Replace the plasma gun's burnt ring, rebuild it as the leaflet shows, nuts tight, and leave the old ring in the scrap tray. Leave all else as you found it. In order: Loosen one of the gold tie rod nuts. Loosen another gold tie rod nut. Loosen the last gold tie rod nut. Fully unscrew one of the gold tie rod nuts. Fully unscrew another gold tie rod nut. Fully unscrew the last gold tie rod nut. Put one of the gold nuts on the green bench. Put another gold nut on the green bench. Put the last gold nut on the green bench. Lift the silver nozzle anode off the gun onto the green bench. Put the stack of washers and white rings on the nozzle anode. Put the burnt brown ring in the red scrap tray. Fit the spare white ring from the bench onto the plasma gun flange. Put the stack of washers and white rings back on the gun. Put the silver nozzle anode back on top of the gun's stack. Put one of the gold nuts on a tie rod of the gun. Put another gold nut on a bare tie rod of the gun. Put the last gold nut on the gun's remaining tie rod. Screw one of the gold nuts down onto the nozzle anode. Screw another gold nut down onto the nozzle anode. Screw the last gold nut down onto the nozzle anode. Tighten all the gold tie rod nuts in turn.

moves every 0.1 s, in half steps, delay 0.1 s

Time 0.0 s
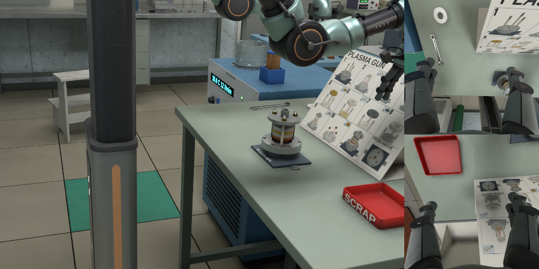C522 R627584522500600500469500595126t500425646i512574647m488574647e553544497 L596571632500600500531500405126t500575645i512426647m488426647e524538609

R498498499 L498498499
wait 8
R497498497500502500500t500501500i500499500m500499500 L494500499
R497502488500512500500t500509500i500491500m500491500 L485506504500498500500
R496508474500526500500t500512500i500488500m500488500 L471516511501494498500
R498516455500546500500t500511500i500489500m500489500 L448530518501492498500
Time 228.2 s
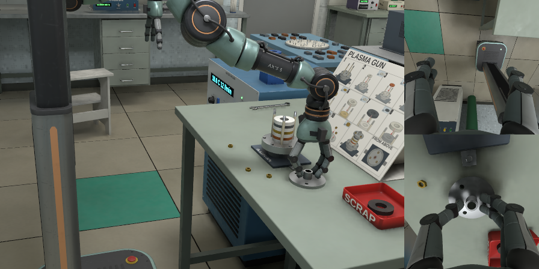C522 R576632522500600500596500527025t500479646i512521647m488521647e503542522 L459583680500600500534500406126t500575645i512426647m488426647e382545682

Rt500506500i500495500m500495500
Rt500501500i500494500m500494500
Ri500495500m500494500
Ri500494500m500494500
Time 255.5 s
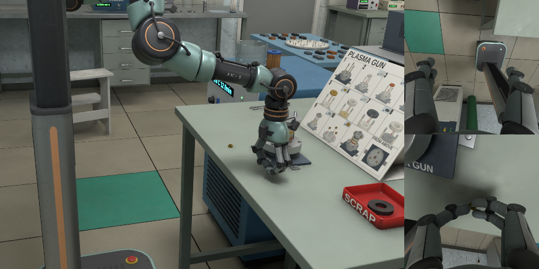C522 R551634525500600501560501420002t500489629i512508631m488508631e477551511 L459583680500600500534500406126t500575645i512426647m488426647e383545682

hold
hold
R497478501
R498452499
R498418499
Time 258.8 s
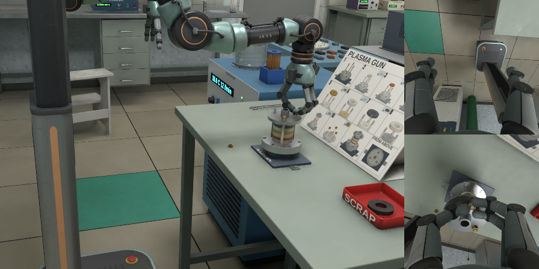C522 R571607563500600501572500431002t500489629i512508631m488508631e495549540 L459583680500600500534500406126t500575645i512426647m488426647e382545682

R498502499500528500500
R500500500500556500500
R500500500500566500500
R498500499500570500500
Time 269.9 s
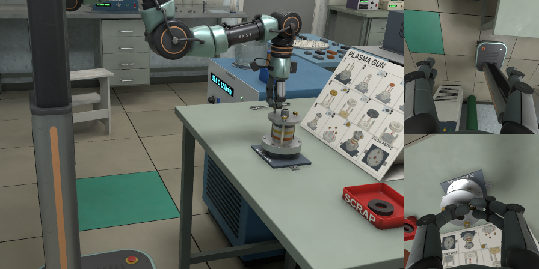C522 R557604565500600500491500600002t500489629i512507631m488508631e483554539 L459583680500600500534500406126t500575645i512426647m488426647e382545682

hold
hold
R498502499
R497504501
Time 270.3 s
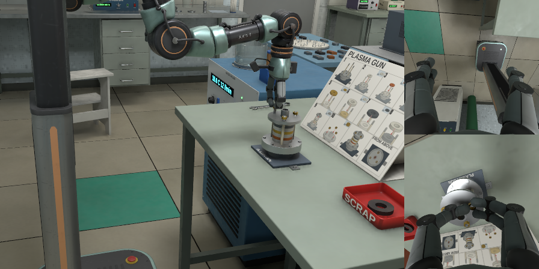C522 R558604565500600500491500600002t500489629i512507631m488508631e483554539 L459583680500600500534500406126t500575645i512426647m488426647e382545682

R498506499
R498506499
R498506499
R498508499
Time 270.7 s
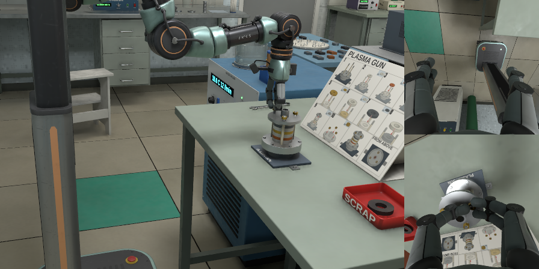C522 R558606566500600500491500600002t500489629i512507631m488508631e483554539 L459583680500600500534500406126t500575645i512426647m488426647e382545682

R498508499
R498504499
hold
hold
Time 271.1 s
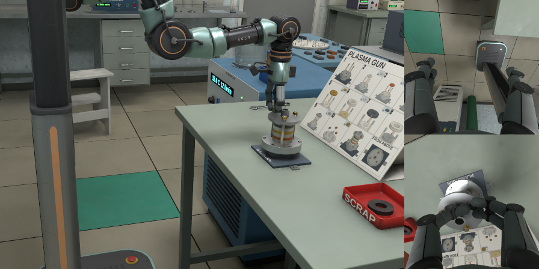C522 R557607565500600500491500600002t500489629i512507631m488508631e483554539 L459583680500600500534500406126t500575645i512426647m488426647e383545682

R498502499500530500500
R498502499500558500500
R498500499502566501500
R498500499502570501500
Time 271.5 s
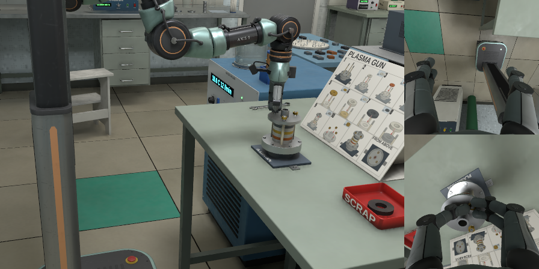C522 R557607565500600500524500597002t500489629i512507631m488508631e483554539 L459583680500600500534500406126t500575645i512426647m488426647e383545681

R498500499500570500500
R498500499500564500500
R498496499500542500500
R498492499
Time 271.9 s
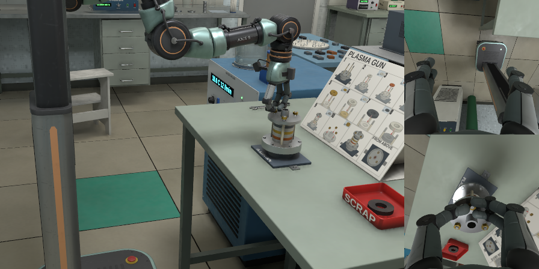C522 R557607566500600500562500579002t500489629i512507631m488508631e483554539 L459583680500600500534500406126t500575645i512426647m488426647e383545681

hold
hold
hold
Rt500503499i500497498m500497499
Rt500500499i500501500m500499500
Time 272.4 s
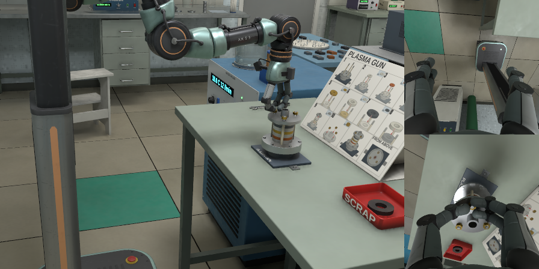C522 R557607566500600500563500577002t500489630i512507631m488508631e482555539 L459583680500600500534500406126t500575645i512426647m488426647e382545682

Rt500498500i500502500m500502500
Rt500497500i500503500m500503500
Rt500495500i500507500m500506500
Rt500495500i500509500m500508500
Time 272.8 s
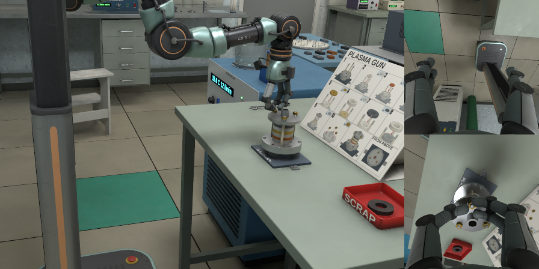C522 R557606566500600500563500577007t500486630i512510631m488511631e483554539 L459583680500600500534500406126t500575645i512426647m488426647e382545682

hold
hold
hold
hold
R499490497
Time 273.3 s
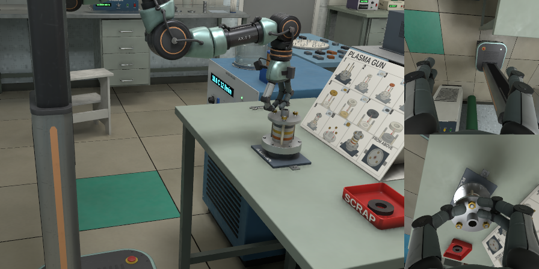C522 R557606566500600500563500577018t500482630i512517631m488517631e483554539 L459583680500600500534500406126t500575645i512426647m488426647e382545682

R499476497
R498466499
R498462499
R498470499
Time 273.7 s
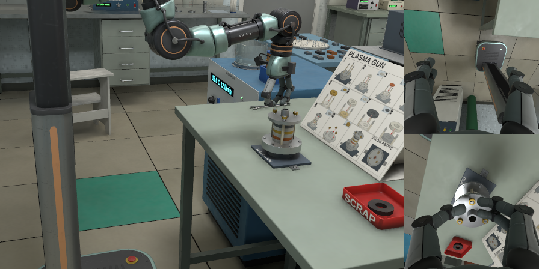C522 R557602565500600500563500577018t500482630i512517631m488517631e483554539 L459583680500600500534500406126t500575645i512426647m488426647e382545682

hold
hold
hold
Rt500491501i500508499m500508499
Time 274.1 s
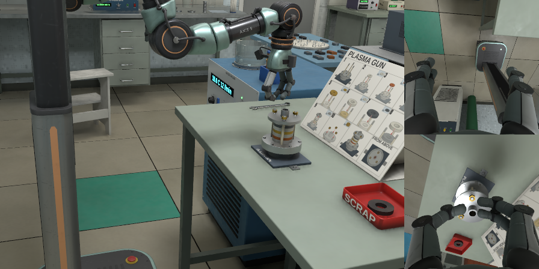C522 R557599565500600500563500577018t500482630i512517631m488517631e484554539 L459583680500600500534500406126t500575645i512426647m488426647e382545682

Rt500484501i500516501m500516501
Rt500482507i500524513m500524513
Rt500474515i500526516m500526516
Rt500472513i500527512m500527512
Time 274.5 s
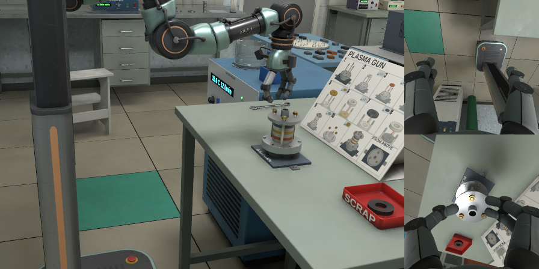C522 R557599565500600500563500577060t500463637i512540642m488540642e484554539 L459583680500600500534500406126t500575645i512426647m488426647e382545682

Rt500472509i500527505m500527505
Rt500475503i500526501m500526501
Rt500485501i500518500m500518500
Rt500489499i500509499
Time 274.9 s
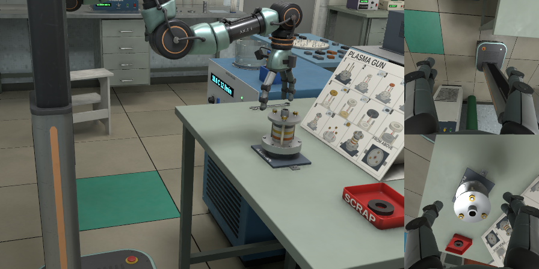C522 R557599566500600500563500577124t500430646i512572647m488571647e484554539 L459583680500600500534500406126t500575645i512426647m488426647e382545682

Rt500494499m500503500
Ri500501500m500501500
R496498498500490500500
R495498497500468500500
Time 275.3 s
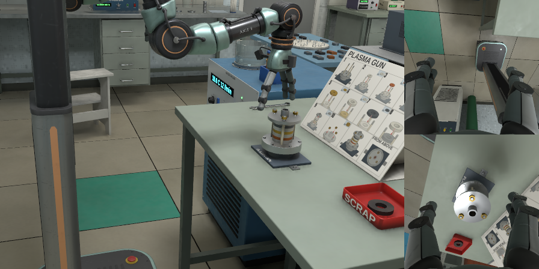C522 R557599566500600500563500578126t500425645i512574646m488574646e484554539 L459583680500600500534500406126t500575645i512426647m488426647e382545682

R492498494500444500500
R487498491500422500500
R484500492500408500500
R484500492501402498500
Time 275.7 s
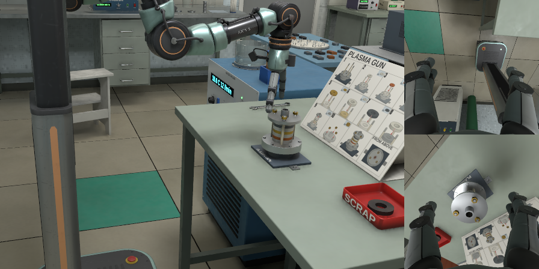C522 R555599564499600500521500598126t500424645i512574647m488574646e482555538 L459583680500600500534500406126t500575645i512426647m488426647e382545682

R484498492501400498500
R484498492500400500500
R484498492500400500500
R485500490500400500500
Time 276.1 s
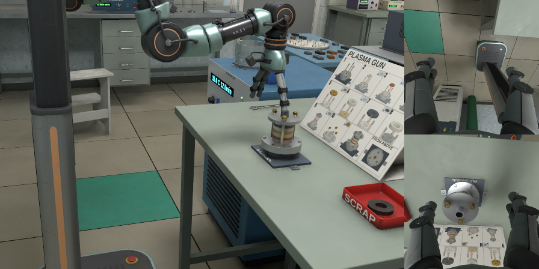C522 R552599563500600501441500581126t500424645i512574647m488574646e479556535 L459583680500600500534500406126t500575645i512426647m488426647e382545682

R487506491500412500500
R489516495500432500500
R493524496500460500500
R495530497500482500500
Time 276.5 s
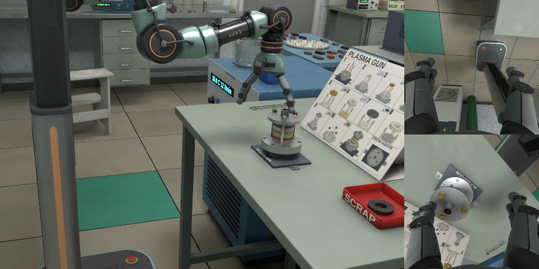C522 R550602562500600500409500542126t500424645i512574647m488574646e476556534 L459583680500600500534500406126t500575645i512426647m488426647e383545682

R493526496
R483512494
R487502498500518500500
R506500514500554500500
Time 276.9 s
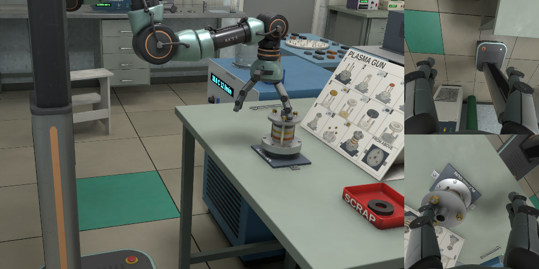C522 R548605561500600500409500541126t500423645i512574647m488574646e474557533 L459583680500600500534500406126t500575645i512426647m488426647e383545682

R526500524499584502500t500503501
R534500526499596502500
R535498519500598500500t500505502
R535498515500596500500
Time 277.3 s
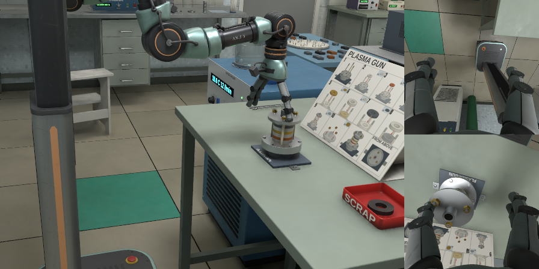C522 R556606567500600500455500589126t500422644i512574647m488574647e481555540 L460583681499600500534500406126t500575645i512426647m488426647e382545682

R537498511502596501500t500506502
R541498511502596501500t500506503
R546498507500598500500t500507503
R548498501500596500500
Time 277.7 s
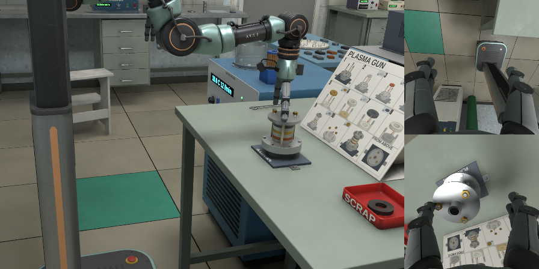C522 R564606568499600500514500599126t500422644i512574647m488574646e488552542 L459583680500600500534500406126t500575645i512426647m488426647e382545682

R552498494501596498500t500508503
R552498485503592499500t500509504
R530496497504556497500t500510504
R480496537502476496500t500511505
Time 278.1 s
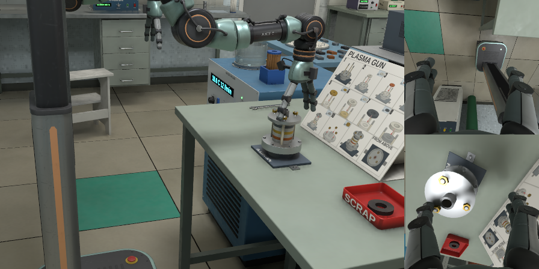C522 R573606566499600500574501568126t500421644i512574647m488574646e498547543 L459583680500600500534500406126t500575645i512426647m488426647e383545682

R436496540502412496500t500512505
R411498494501388498500t500510504
R428500456500388500500t500506502
R474502454502388501500t500501500
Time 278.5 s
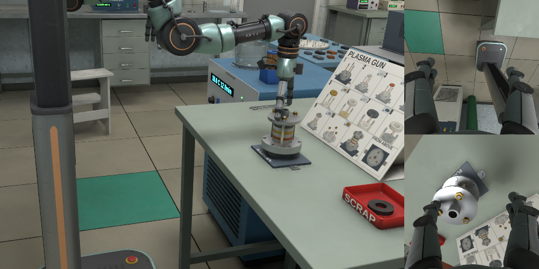C522 R559605567500600499510501600124t500433649i512574647m488574647e485554540 L459584681500600499534500406126t500575645i512426647m488426647e382545682

R500504478502388501500t500498499
R486502515502386501500t500496498
R455500525502386501500t500496498
R431500486502386501500t500499499
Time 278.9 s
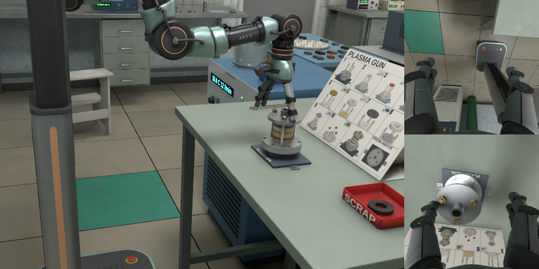C522 R555605566500600500433500574126t500427646i512574647m488574647e481555540 L460583680499600500534500406126t500575645i512426647m488426647e383545681

R440500464500426500500t500499500
R480500486500508500500
R519500516501570503500
R533500523501594503500
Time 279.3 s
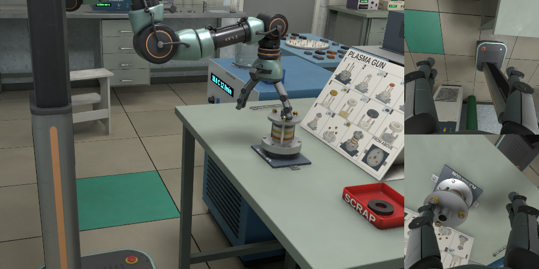C522 R551605565501600501427500568126t500422644i512574647m488574647e477556537 L459583680500600500534500406126t500575645i512426647m488426647e382545682

R537500520499596502500t500505502
R536500518499598502500
R537498511502600501500t500505502
R539498508502598501500t500506503
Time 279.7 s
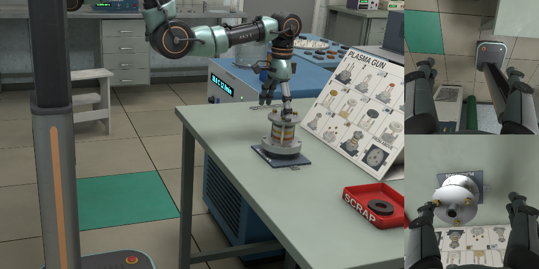C522 R560606568500600500487500599126t500421644i512574647m488574647e485553542 L459583680500600500534500406126t500575645i512426647m488426647e382545682

R543498503500598500500t500507503
R547498500500596500500t500508503
R550498493501596498500t500508503
R553498483501596498500t500509504
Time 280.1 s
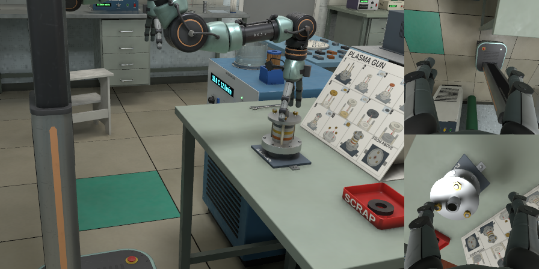C522 R570606567499600499555501584126t500421644i512574647m488574647e495549543 L459583680500600500534500406126t500575645i512426647m488426647e382545682

R530496497501556498500t500510504
R480496537504478497500t500512505
R435498542504414497500t500513505
R411498495501390498500t500510504
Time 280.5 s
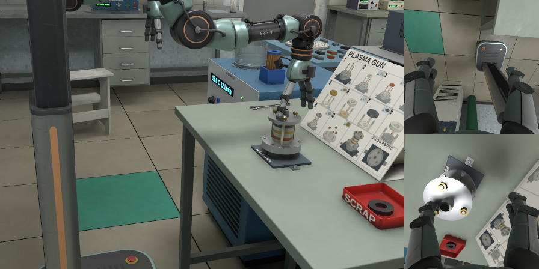C522 R568605571500600500549500587126t500428647i512574647m488574647e492550545 L459583680499600500534500406126t500575645i512426647m488426647e383545681

R428500456500390500500t500506502
R473504451500388500500t500502500
R500504478502390501500t500498499
R485502517502390501500t500497499
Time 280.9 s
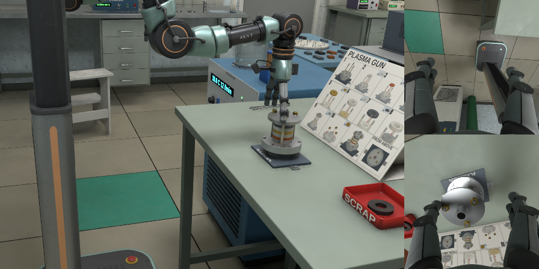C522 R559605564500600500469500595126t500432648i512574647m488574647e485554538 L459583680500600500534500406126t500575645i512426647m488426647e382545682

R455500525502386501500t500496499
R430500484502388501500t500499500
R440500464502428501500
R481500489502508501500t500501500
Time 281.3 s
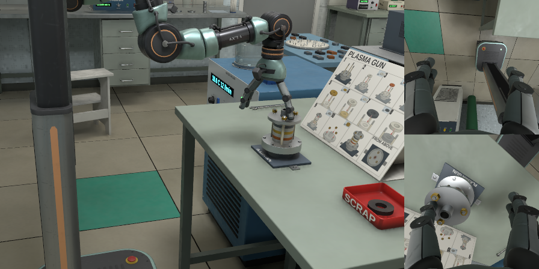C522 R549605563501600500413500550126t500425646i512574647m488574647e475557535 L459584681500600500534500406126t500575645i512426647m488426647e383545682

R520500514501568503500t500501500
R534502521498594504500
R535500519499598502500t500503501
R534498517500598500500
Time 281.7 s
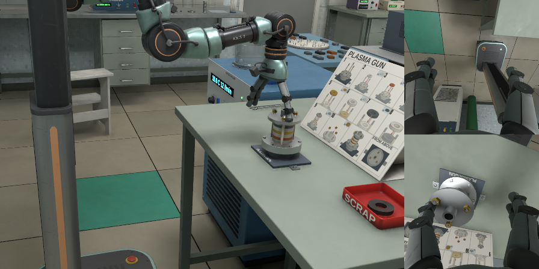C522 R556605567500600500454500589126t500423645i512574647m488574647e481555540 L460583680499600500534500406126t500575645i512426647m488426647e383545682

R535498510500598500500t500504502
R537498507502596501500
R543498503502598501500t500507503
R547500499500598500500
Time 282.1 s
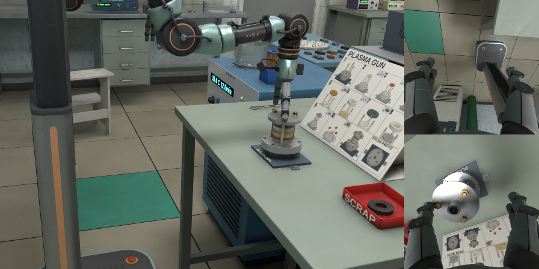C522 R565605568500600500522500598126t500422644i512574647m488574647e490551543 L459583680500600500534500406126t500575645i512426647m488426647e382545682

R550500493500598500500t500508503
R553498483501598498500t500509504
R545496482501578498500t500510504
R527496491502542496500t500512505
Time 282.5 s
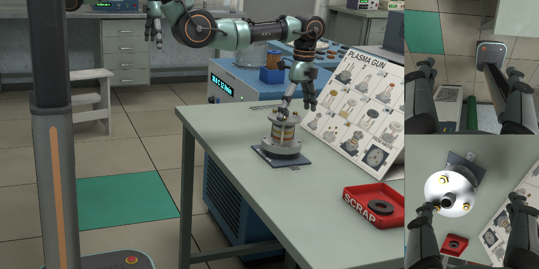C522 R575606565498600499577502564126t500419643i512574647m488574647e499546542 L459583680500600500534500406126t500575645i512426647m488426647e383545682

Rt500514505
Rt500515506
Rt500515506
Rt500514505
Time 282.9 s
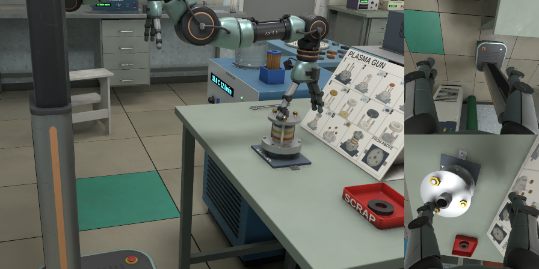C522 R575606565499600500581501559126t500424645i512574647m488574647e500546542 L459583681500600500534500406126t500575645i512426647m488426647e383545681

R507498495t500512504
R497500501501488498500
R466500528501448498500t500507502
R432502543501408498500t500505502
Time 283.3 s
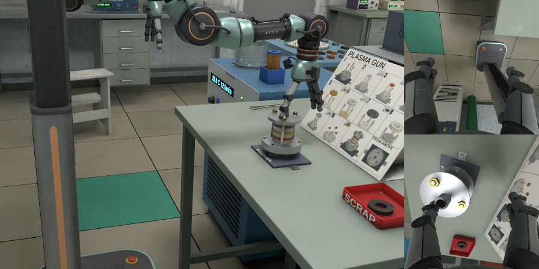C522 R573605568500600500570500571126t500431648i512574647m488574647e497547544 L459583680500600500534500406126t500575645i512426647m488426647e383545682

R412502506501392498500t500502501
R416504463502388501500t500499500
R459504451502388501500t500497499
R496504467502388501500t500495498
